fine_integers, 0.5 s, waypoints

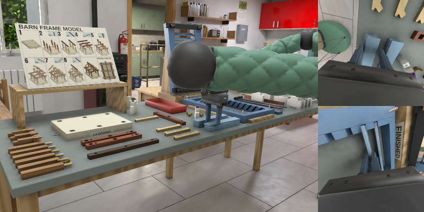R 877 35 48, 57 0 -82, 82 1 57, 7. L 579 332 44, -1 0 -100, 100 -2 -1, 46. Base. Camera -177 1186 364, 78 -58 -23, -59 -80 3
87741,3490,4818,18630,18835,5918,698,57925,33235,4375,-22350,-22016,45,4599,0,0,0

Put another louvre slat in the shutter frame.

88745,3520,3405,18630,18839,5937,0,57805,33169,3608,-22359,-22028,35,4599,-3,-8,1
